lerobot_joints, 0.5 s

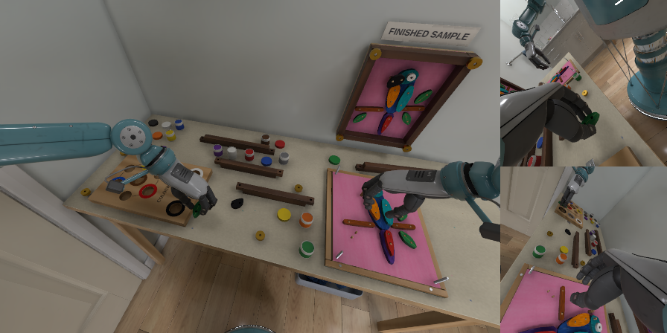R joints 102 88 -106 128 90 -43 -13, 400 -294 145, 0 0 -100, 65 76 0, 27, tips 15 26 125, 24 67 126, 6 68 125. L joints 99 46 -109 104 119 -48 -63, 429 132 100, 0 0 -100, 24 97 0, 18, tips 15 -29 125, 24 -62 126, 6 -62 125. Torso joints 263. Base. Head 0 49. Camera 164 0 555, 66 0 -75, 0 -100 0
{"right_j1.pos": 102.5, "right_j2.pos": 87.7, "right_j3.pos": -106.4, "right_j4.pos": 127.7, "right_j5.pos": 89.9, "right_j6.pos": -42.8, "right_j7.pos": -13.0, "right_grip.pos": 28, "right_thumb_x.pos": 14.9, "right_thumb_y.pos": 25.8, "right_thumb_z.pos": 124.9, "right_index_x.pos": 23.6, "right_index_y.pos": 67.3, "right_index_z.pos": 125.7, "right_middle_x.pos": 6.5, "right_middle_y.pos": 67.6, "right_middle_z.pos": 124.9, "left_j1.pos": 98.9, "left_j2.pos": 46.1, "left_j3.pos": -109.4, "left_j4.pos": 103.9, "left_j5.pos": 119.0, "left_j6.pos": -48.3, "left_j7.pos": -63.2, "left_grip.pos": 19, "left_thumb_x.pos": 14.9, "left_thumb_y.pos": -28.9, "left_thumb_z.pos": 124.6, "left_index_x.pos": 23.6, "left_index_y.pos": -62.1, "left_index_z.pos": 125.6, "left_middle_x.pos": 6.4, "left_middle_y.pos": -61.9, "left_middle_z.pos": 125.2, "t1.pos": 262.7, "forward.pos": 0.0, "left.pos": 0.0, "turn_left.pos": 0.0, "pan.pos": 0.0, "tilt.pos": 48.6}

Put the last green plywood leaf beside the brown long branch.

{"right_j1.pos": 102.4, "right_j2.pos": 87.9, "right_j3.pos": -106.4, "right_j4.pos": 127.3, "right_j5.pos": 90.6, "right_j6.pos": -42.6, "right_j7.pos": -14.0, "right_grip.pos": 28, "right_thumb_x.pos": 15.0, "right_thumb_y.pos": 25.2, "right_thumb_z.pos": 124.9, "right_index_x.pos": 23.6, "right_index_y.pos": 67.4, "right_index_z.pos": 125.7, "right_middle_x.pos": 6.4, "right_middle_y.pos": 67.6, "right_middle_z.pos": 124.8, "left_j1.pos": 98.9, "left_j2.pos": 45.5, "left_j3.pos": -109.4, "left_j4.pos": 103.6, "left_j5.pos": 119.0, "left_j6.pos": -48.3, "left_j7.pos": -62.7, "left_grip.pos": 3, "left_thumb_x.pos": 15.2, "left_thumb_y.pos": -33.8, "left_thumb_z.pos": 123.7, "left_index_x.pos": 23.1, "left_index_y.pos": -59.3, "left_index_z.pos": 124.9, "left_middle_x.pos": 6.3, "left_middle_y.pos": -59.7, "left_middle_z.pos": 124.5, "t1.pos": 262.7, "forward.pos": 3.3, "left.pos": -18.3, "turn_left.pos": -1.9, "pan.pos": -0.1, "tilt.pos": 48.6}
